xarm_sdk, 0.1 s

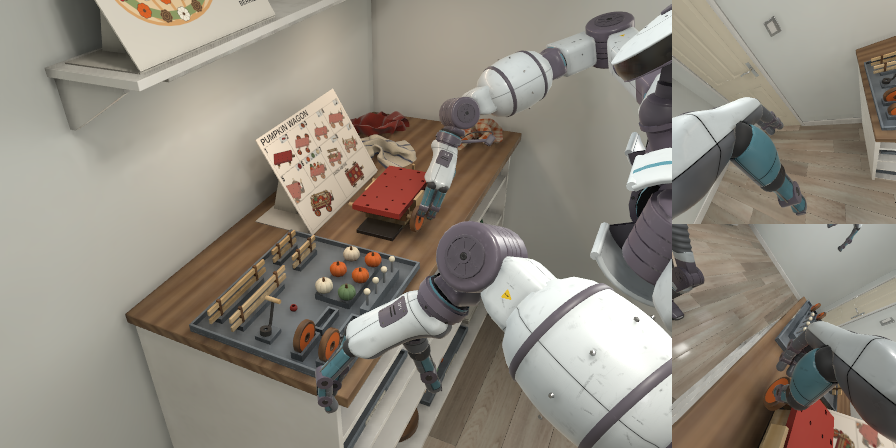R 609 -209 96, 31 1 -95, -17 99 -5, 24, tips 21 36 153, 33 80 155, 9 81 154. L 379 539 268, 1 0 -100, -83 -56 -1, 119, tips 21 14 152, 30 -130 154, 6 -130 154. Base. Camera 119 1052 897, 44 -72 -53, -87 -49 -6
right.set_servo_cartesian([608.5, -209.3, 95.7, -177.2, 18.1, -169.6])
right.set_gripper_position(169)
right.move_thumb(21.1, 36.3, 152.7)
right.move_index(33.5, 80.3, 154.6)
right.move_middle(9.2, 80.5, 154.1)
left.set_servo_cartesian([378.5, 538.7, 268.3, -179.7, -0.2, -55.9])
left.set_gripper_position(850)
left.move_thumb(21.5, 13.7, 151.9)
left.move_index(29.9, -129.6, 153.6)
left.move_middle(5.8, -130.1, 154.5)
base.move(0.0, 0.0, 0.0)

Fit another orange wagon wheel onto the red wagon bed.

right.set_servo_cartesian([608.9, -209.9, 69.9, -175.4, 17.6, -163.9])
right.move_thumb(21.2, 36.1, 152.7)
right.move_index(33.5, 79.9, 154.7)
right.move_middle(9.2, 80.6, 154.1)
left.set_servo_cartesian([378.7, 538.4, 268.8, -179.7, -0.2, -55.9])
